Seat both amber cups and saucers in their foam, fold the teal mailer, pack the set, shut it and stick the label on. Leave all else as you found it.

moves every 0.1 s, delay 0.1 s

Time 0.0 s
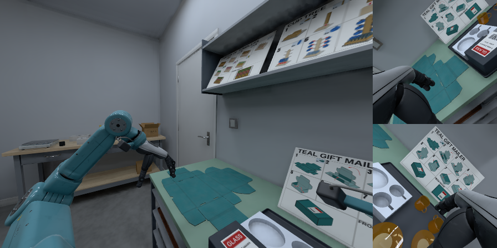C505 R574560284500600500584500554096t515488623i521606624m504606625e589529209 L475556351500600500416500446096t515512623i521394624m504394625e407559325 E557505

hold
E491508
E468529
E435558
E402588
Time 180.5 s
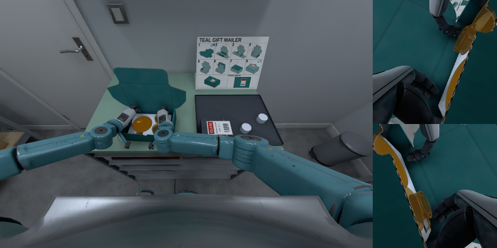C556 R476631346520582554463456582050t515514625i521580626m504580625e546589284 L430631349486582555454544423052t515486624i521420625m504420625e377568260 E500556

L506500499
R496501499t514505499m499501500 L503500500
R497502499 L501501500
R498502499t513504499 L500501500500500500500t506495499
L502503500498503505500t504496500i500501500m500501500
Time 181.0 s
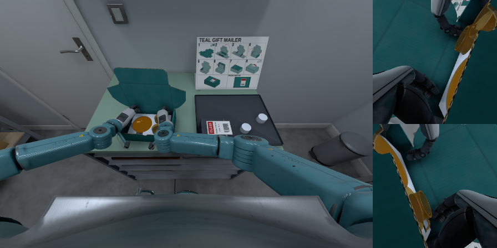C556 R476632346520582554463456582050t516515625i521580626m504580625e546589284 L429631349486582555454544423051t517485624i521420625m504420625e376568260 E500556

Rt512503499 L504504500497505512500t501497500i500501500
R498503500 L505504500496506516500t500498500i500502500m500502500
Rt511502499 L506503500496507516500
L506501500495507516500t498499500
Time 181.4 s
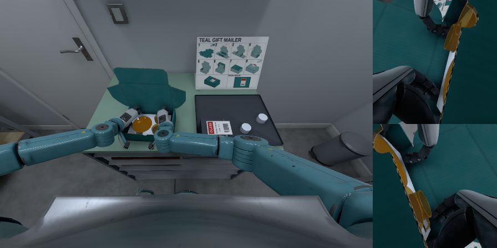C556 R476631346520582553464456582050t517515625i521580626m504580625e546589284 L430633349474581552441529425048t519484624i521421625m504421625e378566265 E500556

L506499500493506516500t497499500
Rt511502499m500502501 L506498499492505517500t495499500
R498503499t510502499 L506498498490505518500t492498500i502500501
Rt511501499m501501500 L506499498490505519500t492498500m500501500
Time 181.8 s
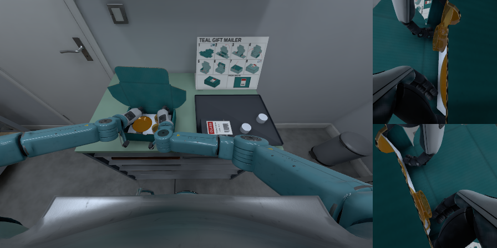C556 R476631347520582553464456582050t516515624i521580626m504581626e546589284 L431631349461578549430510429049t524485625i517422624m504422625e379563270 E500556

Rt511500499m501499500 L506500499490504519500t491494499i504503500m500503499e513491524
L505501498492502514500t491489498i504506500m500504499
R499501500501501501500 Lm500502500
Rt505500500m499500500 Lt499505501i502497501m500498501
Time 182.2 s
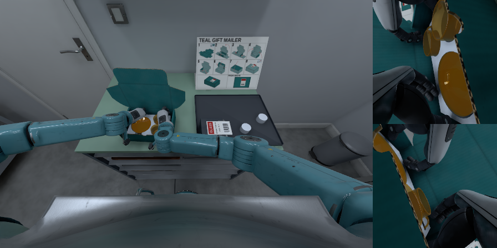C556 R476632346519582553464455582050t521515623i521580626m505580626e546589284 L432630349450573546428493431036t516477623i519425625m504425625e382561276 E500556

Rt503499501 Lt499508501i502495501m500497501
Rt502499501 Li502494501
Rt502499501 L499504499i503495501
R500500501500500500500t501500501 L500501501500500500500i503495501
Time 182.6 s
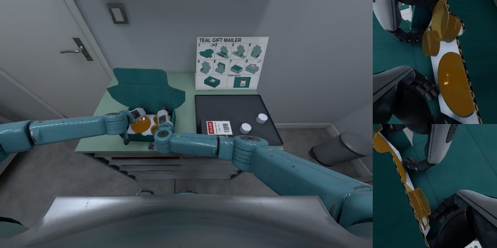C556 R476632346520582553464455582052t520513624i521580626m504580626e546589284 L432630349449573545428492431046t515484624i520424625m504422626e382561276 E500556

Rt501500500 Li503494501
R500501501t499500500 L500501500i503494501
hold
Rt498500500 Li502493500
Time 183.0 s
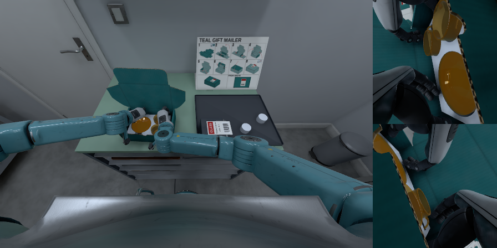C556 R476632346519582553464455582052t519513625i521580626m504580626e546589284 L432630349449573545428493431046t516484624i522423626m504422626e382561276 E500556

Rt498500500 Lt499501500
R500501501t497500500 L501505499t499502500
R500502501500501500500 L502508499497501501500i501493500
R500503501t497500500 L502509498
R500502501 Li502492501
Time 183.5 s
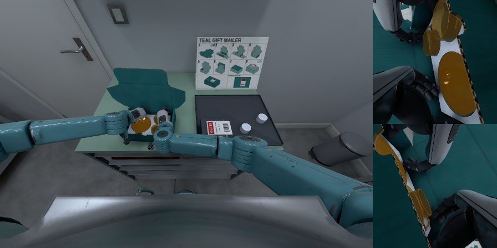C556 R476632346520582553465455582052t516514625i521580626m504580626e545589284 L432630349449573545428492431047t515485624i520424625m504422626e383561277 E500556

Rt498500500 Li503491501
Lt500500501
Li504490501
Rt498499500 L501505498i505490501
L501502498t500500499i505489501
R500500502 L502495498t500501499
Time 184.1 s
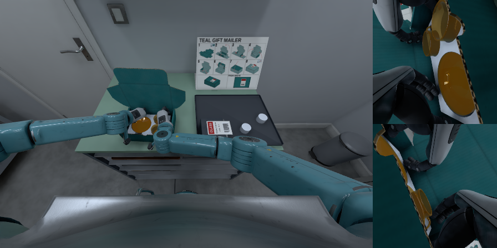C556 R476632346520582553465455582051t515514625i521580626m504580626e545589284 L432630348449573544428492431046t516484625i521422625m504422626e383561276 E500556

R499499502 L503488497i505490501
R498496501t499499500 L502484499
R498494500t499500499 L500485500i498505500
R498491500m501500500 L500491499i496508499
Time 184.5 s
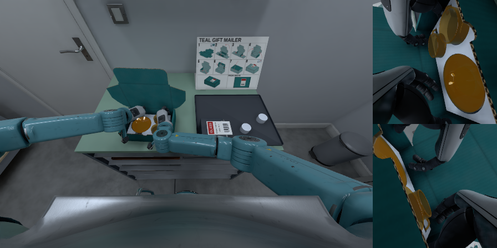C556 R475631346520582553465455582053t514512624i521580626m504580626e545589284 L433624347449574544428490432052t515485624i525414626m504422626e381558276 E500556

R499489500 Li496508499
R499487500
R499485499t501501501
R498480498
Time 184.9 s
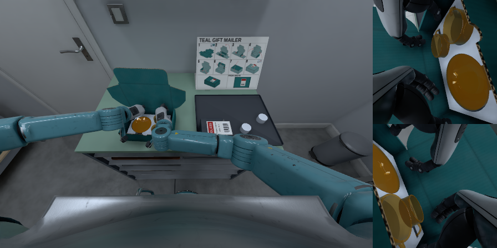C556 R475626346520582553465455582052t514513624i521580626m505580626e546588285 L433623347449574544428490432048t515485624i521421625m504422626e381558276 E500556

R498474497t502500501e502490510
R498476496t501500500e502487512 L499496498502498495500
R499484494e502489510 L496490496504496489500m500499500
R500489493e502494506 L494487494505495485500
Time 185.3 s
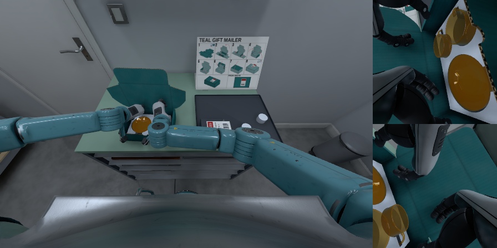C556 R474616344520582553465455582052t515513625i521580626m505580626e546584289 L432622346453576544429497429048t515485624i521421625m504422626e379557273 E500556

R501491492500500500500 L494486493506495484500t500501500i500499500m500499500
R501492493 L494486493506494483500
R501492493 L494486493506494483500m500499500
R501491492 L494486493507494483500
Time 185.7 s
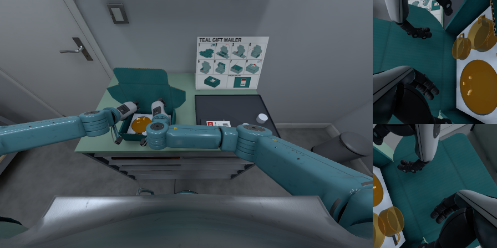C556 R474613341520582553465455582052t515513624i521580626m505580626e547583290 L430616344469582548438520425050t515486624i521421625m504421626e373556264 E500556

R501491492 L494486492507494483500t500501500i500499500
R501492492 L494486492506494484500
R501492493 L494487493506495484500
R500494495 L497491495505497488500
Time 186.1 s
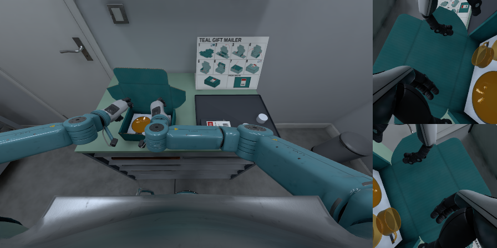C556 R475609338520582553465455582052t515513624i521580626m505580626e548583290 L428610341484583554451541423051t515486624i521420625m504420626e369554255 E500556

L498496498
L500499500500499499500
hold
hold
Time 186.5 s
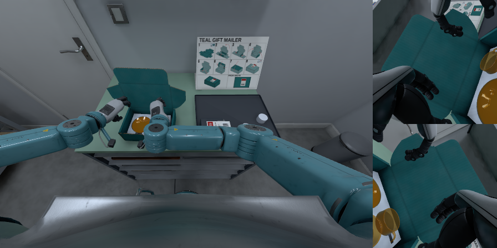C556 R475608338520582553465455582052t515513624i521580626m505580626e547583290 L428609340487583555455544423051t515486624i521420625m504420626e368553253 E500556

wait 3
R501500500 B500501500
R502500500 L502500500 B500502500
R503500500 L503500500 B500503499
R504500499 L504500500 B500504499
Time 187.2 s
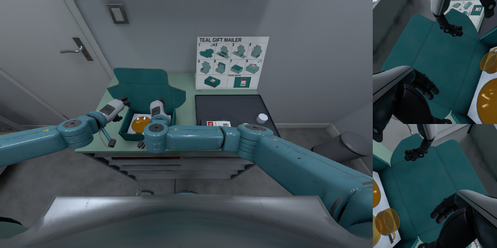C556 R475608338520582553465455582052t515513624i521580626m505580626e548583290 L429609340487583555455544423051t515486624i521420625m504420626e368554254 E500556

R506500499 L505500499 B500506499
R507501500 L506500499 B501507499
R507501500500499500500 L507501499 B501508499
R508500500 L508501499500499500500e503502507 B501509499
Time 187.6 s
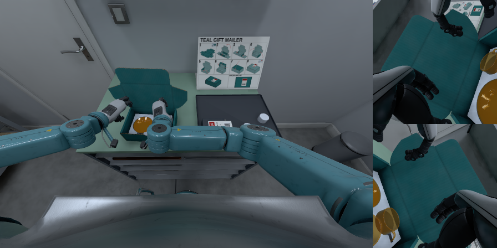C556 R478608337520582553465455582052t515513624i521580626m505580626e551584290 L431609340487583555455544423051t515486624i521420625m504420626e369555255 E500556

R509500499 L509500499 B500510499
R510500499 L510499499 B500511498
R511500499 L511500498 B501511498
R512500499e512498502 L512500498 B501512498
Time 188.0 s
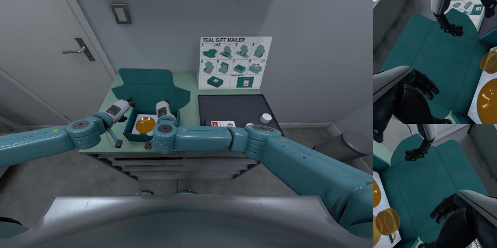C556 R482608337519582554464455582052t515513624i521580626m505580626e555584290 L435609339487583555455544422051t515486624i521420625m504420626e370557258 E500556

R512500499 L512500499 B501513498
R513500499500499500500 L513500498 B501514498
R513500499 L513501498500499500500 B501515498
R514500499 L514500499 B501516498
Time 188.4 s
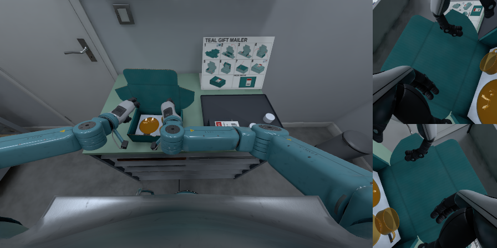C556 R487608337519582554463455581052t515513624i521580626m505580626e561584290 L440609339487583555456544422051t515486624i521420625m504420626e372560261 E500556

R515501499 L515500498 B501516498
R515500499 L515500498 B501516497
R515500499 L516500498 B501516497
R516500499500499500500 L516500498500499500500 B501517497
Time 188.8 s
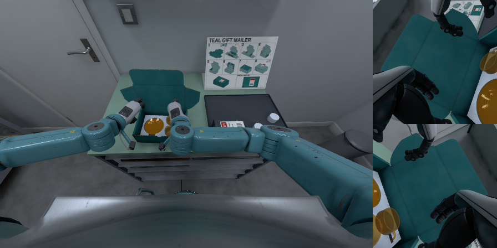C556 R493608336518582554463455581052t515513624i521580626m505580626e567584289 L446609338486583555456544422051t515486624i521420625m504420626e376563265 E500556

R516500499e517496500 L516500498 B501517498
R515500499 L515500498 B501517498
R515500499 L515500498 B501517498
R516501499 L516500498500499500500e511507511 B501517497
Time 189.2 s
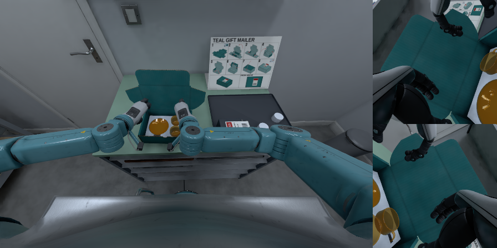C556 R500608336518582554463455581052t515513624i521580626m505580626e574583289 L453609337486583554457544422051t515486624i521420625m504420626e380567269 E500556

R516500499 L516500498e512507512 B501516497
R515500499500499500500 L515500499 B501516497
R515500499 L515501499 B501516498
R515500500 L514500499 B500516498
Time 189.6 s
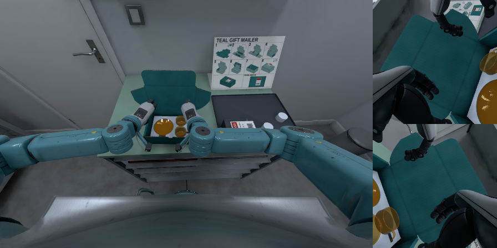C556 R506608335517582554462455581052t515513624i521580626m505580626e581582287 L460609336485583554457544421051t515486624i521420625m504420626e385570273 E500556

R514500500 L514500498 B500515498
R513500499 L513500498500499500500 B501514498
R513500499 L513500498 B501513498
R512500500500499500500 L512500499 B501513498
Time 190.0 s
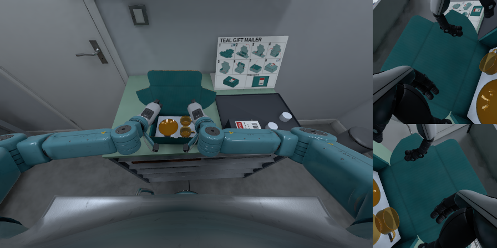C556 R512608335517582554462455581052t515513624i521580626m505580626e587582285 L465609336485583554458544421051t515486624i521420625m504420626e390574276 E500556

R511500499 L511500499 B501512498
R510500499e510494498 L510500499 B501511498
R510500500 L510500499 B500510498
R509500500 L509500499 B500509499
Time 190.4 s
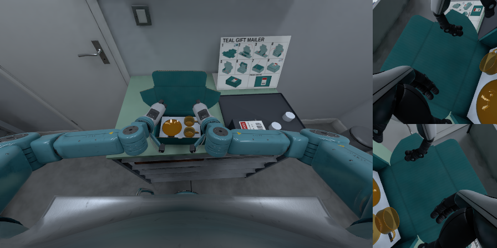C556 R517608335517582554461455580052t515513624i521580626m505580626e592580284 L470609335485583554458544421051t515486624i521420625m504420626e394576278 E500556

R507501499 L508500499 B501508499
R506500500 L506500500500499500500 B501507499
R506500501 L505500500 B500506499
R505500500 L505500499 B500505499
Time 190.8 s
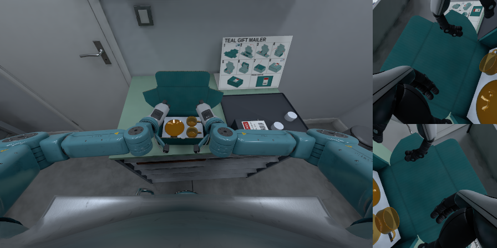C556 R520609334517582554461455580052t515513624i521580626m505580626e595579282 L473609335484583554459544420051t515486624i521420625m504420626e397578279 E500556

R503500499 L504499499e503499504 B500504499
R502500500 L502500500
hold
hold
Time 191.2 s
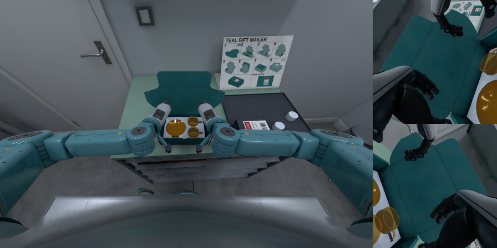C556 R521608334517582554461455580052t515513624i521580626m505580626e596579282 L474609335484583554459544420051t515486624i521420625m504420626e398577280 E500556

hold
L500500500
hold
hold
R502495500500492497500t500499500i500502500m500501500 L498495500500507503500t500501500i500499500m500498499
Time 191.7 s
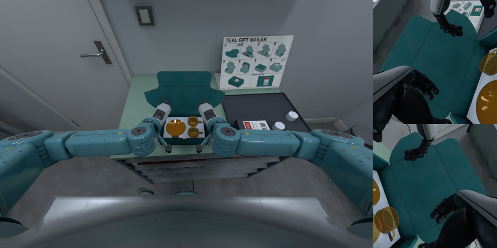C556 R521608334517582554461455580052t515513624i521580626m505580626e596579282 L474609335484583554459544420051t515486624i521420625m504420626e398577280 E500556

R504490500500485495500t500498500i500503500m500502500 L496490500500515505500t500503500i500498500m500497499
R505488500500482494500 L495488500500519506500m500497500
R504489499499481494500t500498500m500502500 L495488499499519506500i500498500
R504488500499481493500t500498500i500501500m500502500 L495488499499518506500t500502500i500498500m500499500
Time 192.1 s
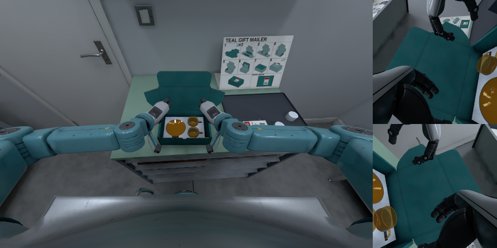C556 R522604334510581557439459568056t515512624i521583626m505582626e605570281 L473604335491582557437540433056t515489624i521418625m504417625e389569279 E500556

R505488500499481493500t500497500i500502500m500503500 L495488500499518506500t500502500i500497500m500498500
R505488500499481494500e520470496 L495488500499518506500
R505488500499481494500t500498500i500502500m500502500e518469496 L495488500500518506500t500502500i500498500m500498500
R505488501500482494500t500498500i500502500e515469497 L495488500500519506500m500498500
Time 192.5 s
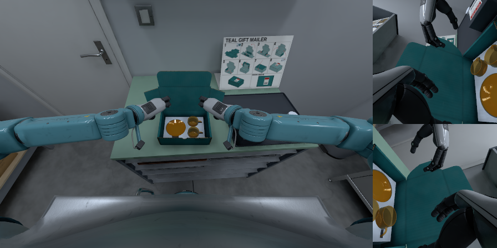C556 R524599334502581558419467549060t515509624i521584626m505585626e614558280 L471599335498582558419533452060t515491624i521415625m504415625e382558277 E500556

R505489501500482494500t500498500i500502500m500502500e513471497 L495489501499519507500t500502500i500498500
R505489501499481494500e511470497 L495488501499518507500t500502500m500498500
R504488501499481494500t501498500i500502500m500503500 L496488500499518506500i500498500
R504487501499481493500 L496488500499518506500t500502500i500498500m500498500e496462502
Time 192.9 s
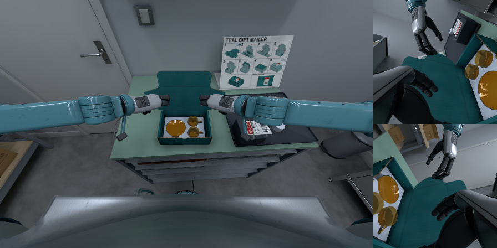C556 R526594335494582557406475525064t515507624i521586626m505587626e618545278 L469594335506582557406524476064t515493624i521413625m504413625e378545276 E500556

R504488500499481493500t500497500i500503500m500502500 L495488500499518506500
R504489501499483494500t500498500 L496489501499517506500t500502500i500498500m500498500
R504491500499485495500 L497490500499516505500
R503492499499486495500t500498500i500501500m500502500e495473503 L497491500499513505500t500503500i500498500m500498500e511456506
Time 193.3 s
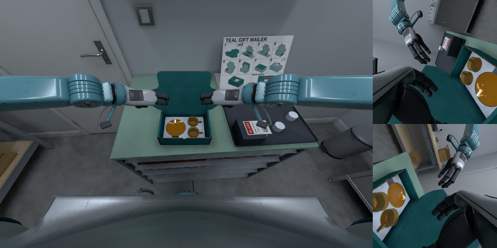C556 R527590335487583554401484500069t515505624i521589626m504588626e618528280 L468590334513583554401516500068t515494624i521411625m504412625e379527278 E500556

R503492501499489496500e487460505 L496492502500510504500e509472504
R503493502499490496500e488468505 L497494501500510504500
R503492503500491496500t500499500i500501500e498492500 L497494500499510504500t500499500i500501500m501500500
R502494500499488496500t500499500i500502500m500501500e505516499 L497493500499512504500t500501500i500499500m500498500
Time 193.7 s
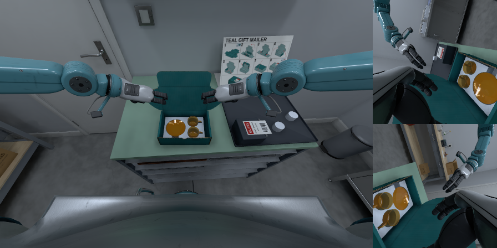C556 R528586335483584552402489485071t515504624i521590626m504590626e615519281 L467587335516584551402510514071t515496624i521410625m504410625e381522278 E500556

R504491501500484495500 L497490501500515505500t500499500i500501500m500500501
R504490502500482494500t500498500i500502500m500502500 L497490502500518506500t500503500i500497500m500497500
R503490503499481493500 L496490503499519506500t500500501i500501500m500501500
R503491507499482493500t500498500i500502500m500502500 L497491507499518506500t500503500i500497500m500498500
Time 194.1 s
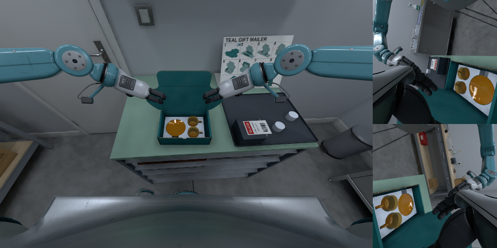C556 R529582336478586546408497462075t515502625i522592626m504592626e615525282 L465582335521586546407503538074t515498624i521409625m504409625e381526280 E500556

R503491513500484494500 L497491513500516506500m500498500
R503495526500489496500 L497494526500511504500e519499520
R501500542t500499500 L498500542e525500524
R500504539 L499504539
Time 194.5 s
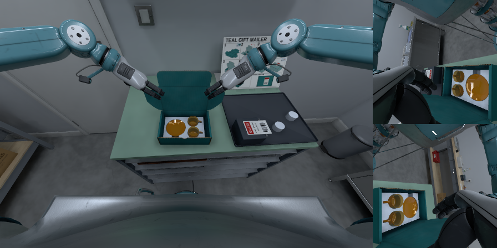C556 R530581346476587542415502447077t515501625i522593626m504593626e607527290 L464581346524588542415498552077t515499624i521407625m504407625e388527288 E500556

R499503520 L500503520
R500501504 L500501504
hold
hold
